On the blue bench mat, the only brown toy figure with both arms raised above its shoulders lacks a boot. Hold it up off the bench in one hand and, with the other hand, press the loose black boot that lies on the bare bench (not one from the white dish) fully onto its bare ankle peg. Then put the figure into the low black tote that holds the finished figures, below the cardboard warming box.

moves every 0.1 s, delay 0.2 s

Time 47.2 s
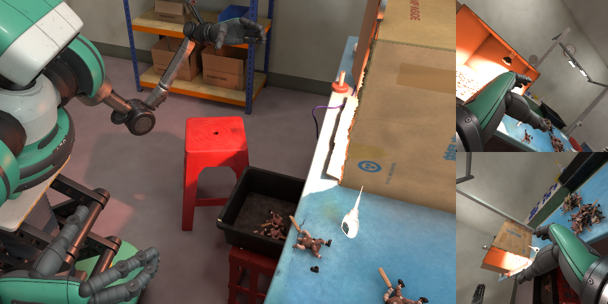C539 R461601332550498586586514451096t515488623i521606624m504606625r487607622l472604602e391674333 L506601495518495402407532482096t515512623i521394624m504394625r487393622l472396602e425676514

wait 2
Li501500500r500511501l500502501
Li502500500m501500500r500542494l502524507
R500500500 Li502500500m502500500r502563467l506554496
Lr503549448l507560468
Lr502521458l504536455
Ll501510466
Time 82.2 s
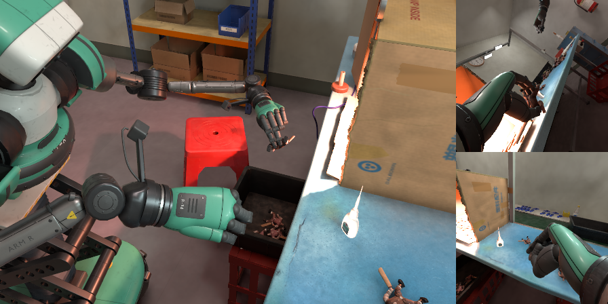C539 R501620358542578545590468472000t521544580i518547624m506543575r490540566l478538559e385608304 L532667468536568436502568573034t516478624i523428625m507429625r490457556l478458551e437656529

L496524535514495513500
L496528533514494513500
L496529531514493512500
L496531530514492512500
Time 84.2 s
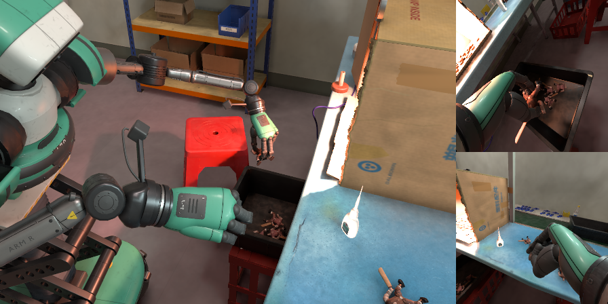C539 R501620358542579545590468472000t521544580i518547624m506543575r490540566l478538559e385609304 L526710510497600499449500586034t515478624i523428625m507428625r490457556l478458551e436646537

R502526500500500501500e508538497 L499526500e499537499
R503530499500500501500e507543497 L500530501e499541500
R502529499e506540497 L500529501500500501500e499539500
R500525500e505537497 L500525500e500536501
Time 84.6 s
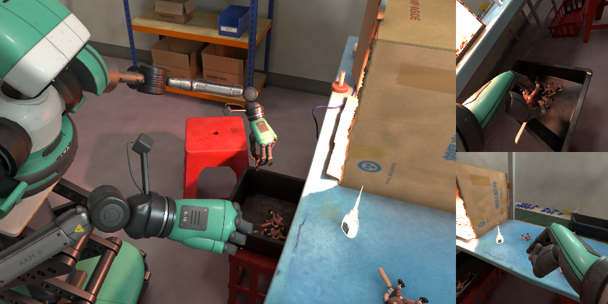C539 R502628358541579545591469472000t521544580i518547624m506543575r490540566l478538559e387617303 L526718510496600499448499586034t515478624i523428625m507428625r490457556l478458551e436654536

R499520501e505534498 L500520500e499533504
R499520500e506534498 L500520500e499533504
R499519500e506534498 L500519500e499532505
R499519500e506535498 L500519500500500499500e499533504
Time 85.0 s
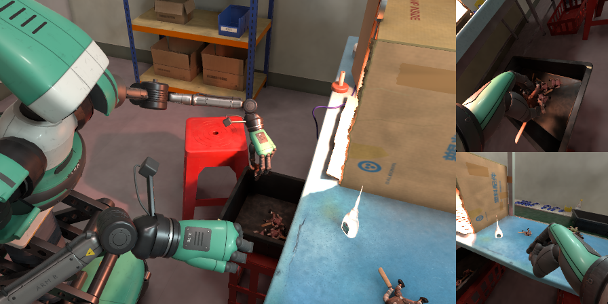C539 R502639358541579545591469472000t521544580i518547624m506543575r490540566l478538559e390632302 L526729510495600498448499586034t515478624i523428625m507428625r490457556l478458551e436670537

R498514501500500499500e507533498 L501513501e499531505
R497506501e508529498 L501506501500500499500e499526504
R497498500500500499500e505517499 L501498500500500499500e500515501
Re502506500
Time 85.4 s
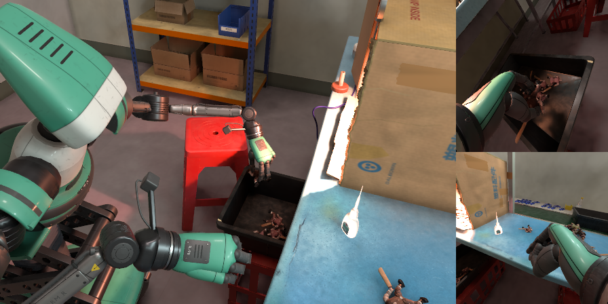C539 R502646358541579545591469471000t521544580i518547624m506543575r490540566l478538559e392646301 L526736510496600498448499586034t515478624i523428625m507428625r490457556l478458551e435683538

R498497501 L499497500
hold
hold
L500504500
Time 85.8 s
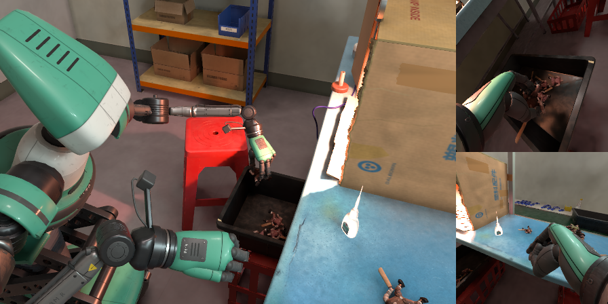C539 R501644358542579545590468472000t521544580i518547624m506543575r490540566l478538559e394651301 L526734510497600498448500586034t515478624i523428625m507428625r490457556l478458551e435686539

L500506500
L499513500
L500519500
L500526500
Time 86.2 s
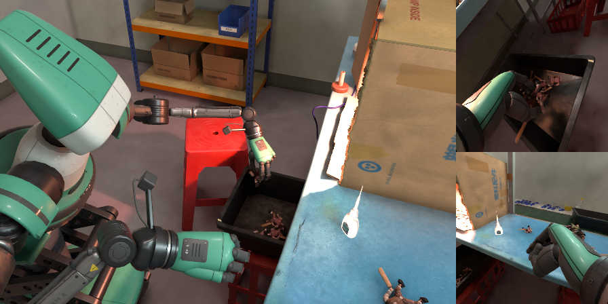C539 R501645359542579545590468472000t521544580i518547624m506543575r490540566l478538559e394651301 L526736510497600498448500586034t515478624i523428625m507428625r490457556l478458551e435687538

L500531499
L499537500
L499540500500500500500
L500541500
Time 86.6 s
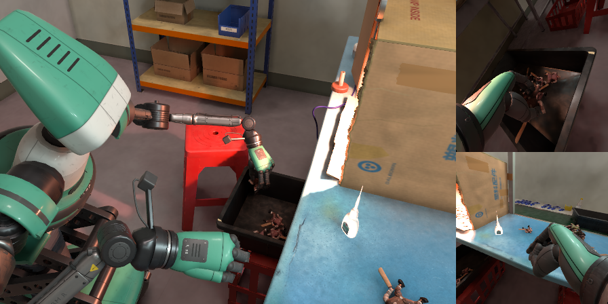C539 R502645359542579545590468472000t521544580i518547624m506543575r490540566l478538559e394651301 L526748510497600498448500586034t515478624i523428625m507428625r490457556l478458551e435690536

L500540500500500500500
L500538500
L499535500
L500529500
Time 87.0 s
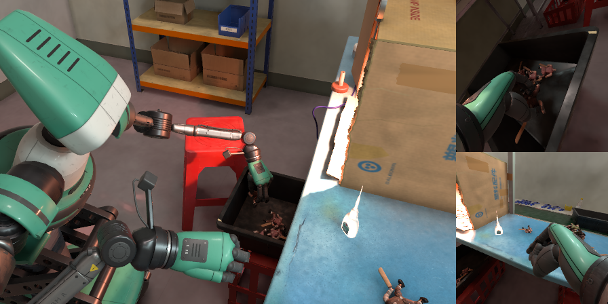C539 R502645359542579545590468472000t521544580i518547624m506543575r490540566l478538559e394651301 L526764510496600498449500586034t515478624i523428625m507428625r490457556l478458551e437695530

L500523500
L500515500
L499509500
hold
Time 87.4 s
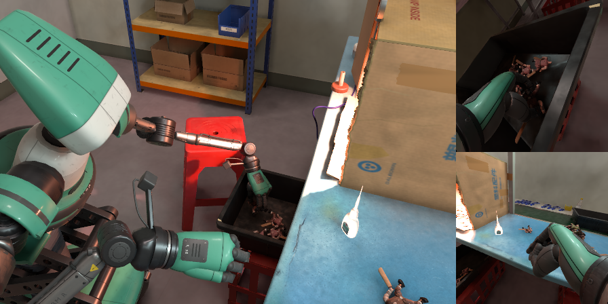C539 R502645359542579545590468472000t521544580i518547624m506543575r490540566l478538559e394651301 L526775510496600498449500586034t515478624i523428625m507428625r490457556l478458551e441698524

hold
hold
L500501500
L500502500
L500503500
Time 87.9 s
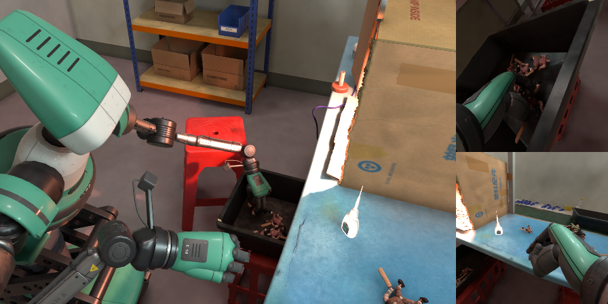C539 R502645359542579545590468472000t521544580i518547624m506543575r490540566l478538559e394651301 L526777510497600499449500586034t515478624i523428625m507428625r490457556l478458551e441699523

L500504500
L500505500
L500506500
L500506500
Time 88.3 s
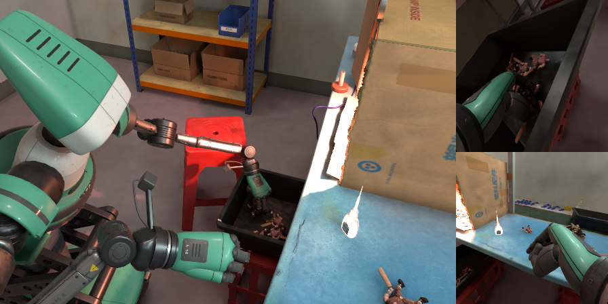C539 R502645359542579545590468472000t521544580i518547624m506543575r490540566l478538559e394651301 L526779510497600498449500586034t515478624i523428625m507428625r490457556l478458551e442699522

L500506500
L500506500
L500505500
L500505500
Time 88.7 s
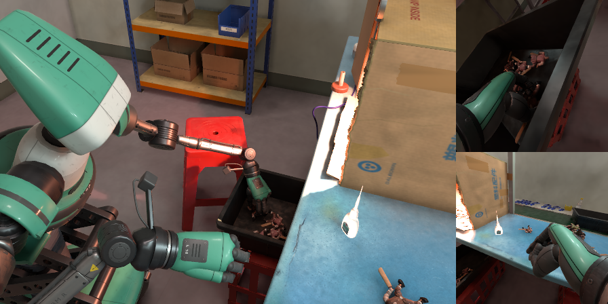C539 R502645359542579545590468472000t521544580i518547624m506543575r490540566l478538559e394651301 L526781510497600499449500586034t515478624i523428625m507428625r490457556l478458551e443699521

L499499500t500483496
hold
hold
hold
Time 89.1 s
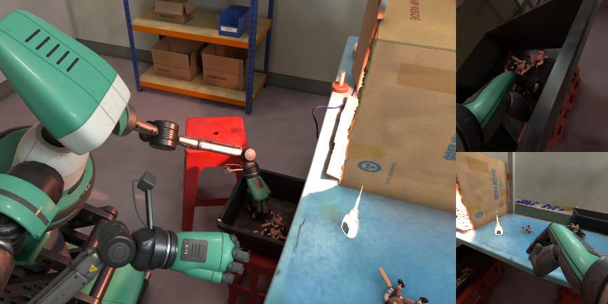C539 R501645358542579545590468472000t521544580i518547624m506543575r490540566l478538559e394651301 L526782510497600499449500586034t516478624i523429625m507428625r490457556l478458551e444699520

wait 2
Lt500491498i500504499m500504499
Lt500501500i500501500m500501500
Li500499500m500499500
Lt500501500i500498500m500498500
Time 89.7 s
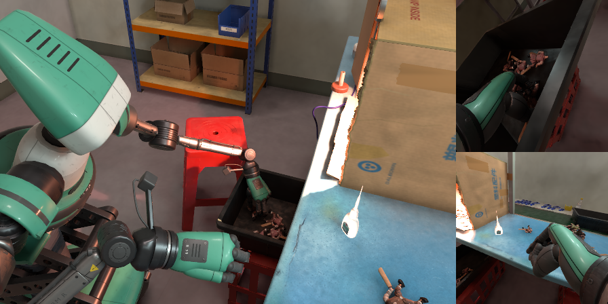C539 R502645359542579545590468472000t521544580i518547624m506543575r490540566l478538559e394651301 L526782510497600499449499586034t515478624i523429625m507428625r490457556l478458551e444699520

Lt500501500i500497500m500497500
Lt500502500i500497500m500497500
Lt500509500i500492500m500492500r500500503l500501503
Lt500510500i500491500m500492500r500501504
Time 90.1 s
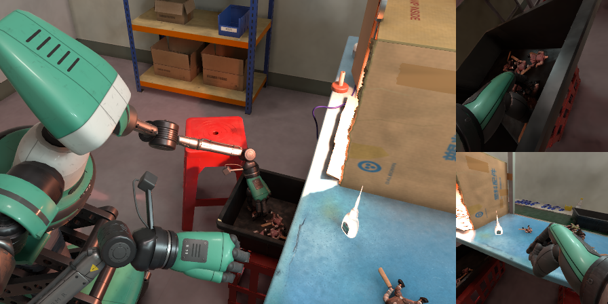C539 R502645359542579545590468472000t521544580i518547624m506543575r490540566l478538559e394651301 L526782510497600499449499586039t515480624i523426625m507426625r490457556l478458551e444699520

Lt500507500r500502507l501502506
Ll500501503
Lr500500503l501502503
Lr500500502l501501503
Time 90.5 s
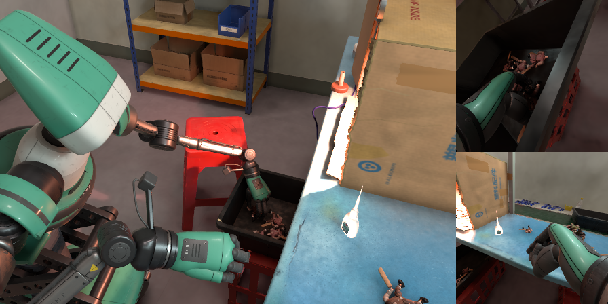C539 R502645359542579545590468472000t521544580i518547624m506543575r490540566l478538559e394651301 L526782510497600499449499586056t515489625i523417625m507418625r490459560l478460554e444699520

Lr500500502
hold
Lr500500502l500500501
hold
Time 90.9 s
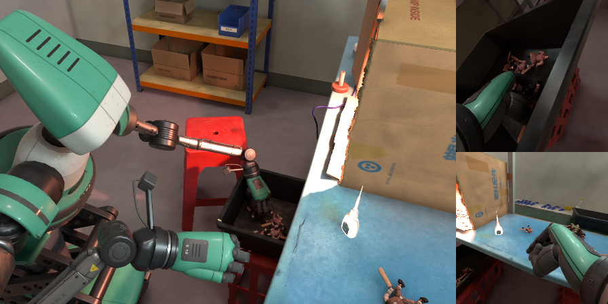C539 R502645359542579545590468472000t521544580i518547624m506543575r490540566l478538559e394651301 L526782510497600499449499586058t515490624i523417625m507417625r490459565l479461559e444699520

hold
L500498500
L500497500
L500496500
L500494500
L500491500
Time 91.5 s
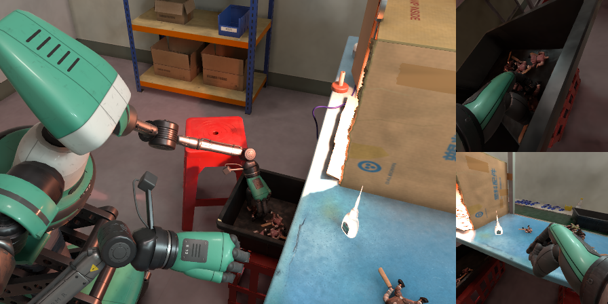C539 R502645359542579545590468472000t521544580i518547624m506543575r490540566l478538559e394651301 L526781510497600499449499586058t515490624i523417625m507417625r490459566l479461559e443699520

L499488500
L499484500
L499477501
L497470501
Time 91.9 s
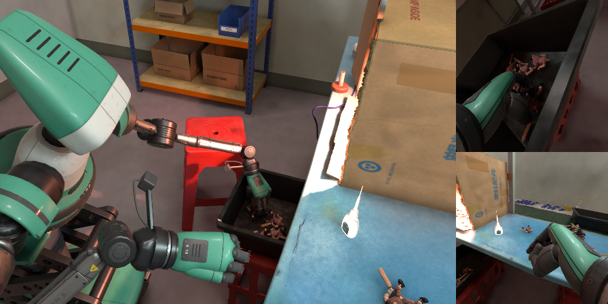C539 R502645359542579545590468472000t521544580i518547624m506543575r490540566l478538559e394651301 L526777510497600499449499586058t515490624i523417625m507417625r490459566l479461559e442699522

L495464502
L491459504
L487455505
L483453507
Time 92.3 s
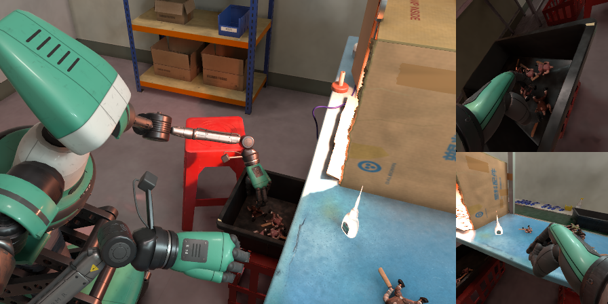C539 R502645359542579545590468472000t521544580i518547624m506543575r490540566l478538559e394651301 L525765511497600499449500586058t515490624i523417625m507417625r490459566l479461559e437697529

L480454508
L480457508e479477525
L482461507
L485467505
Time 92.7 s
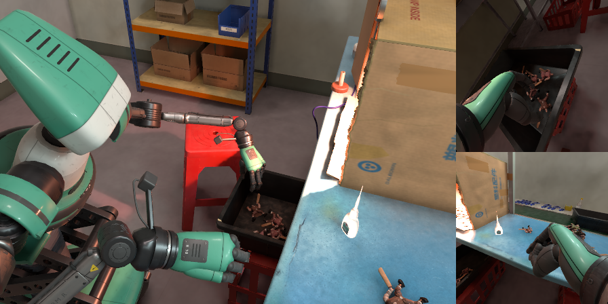C539 R502645359542579545590468472000t521544580i518547624m506543575r490540566l478538559e394651301 L518746514497600498448500586058t515490624i523417625m507417625r490459566l479461559e428691539

L488474504
L491482503
L495489502
L498495501
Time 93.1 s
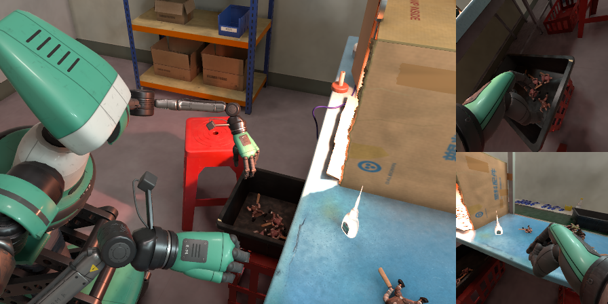C539 R501645358542579545590468472000t521544580i518547624m506543575r490540566l478538559e394651301 L512733516497600498448500586058t515490624i523417625m507417625r490459566l479461559e421683546

hold
hold
hold
hold
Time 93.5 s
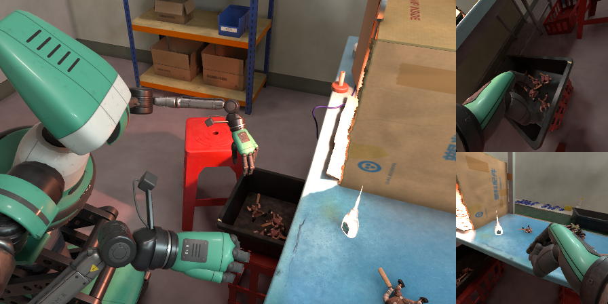C539 R502645359542579545590468472000t521544580i518547624m506543575r490540566l478538559e394651301 L511732516497600498448500586058t515490624i523417625m507417625r490459566l479461559e420681547

hold
hold
hold
hold
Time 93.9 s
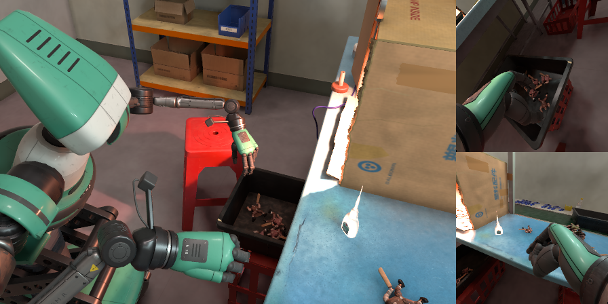C539 R502645359542579545590468472000t521544580i518547624m506543575r490540566l478538559e394651301 L511732516496600498448500586058t515490624i523417625m507417625r490459566l479461559e420681547

hold
hold
hold
hold
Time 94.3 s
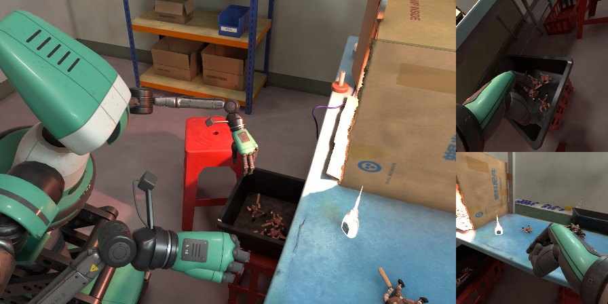C539 R502645359542579545590468472000t521544580i518547624m506543575r490540566l478538559e394651301 L511732516496600498448500586058t515490624i523417625m507417625r490459566l479461559e420681547

done
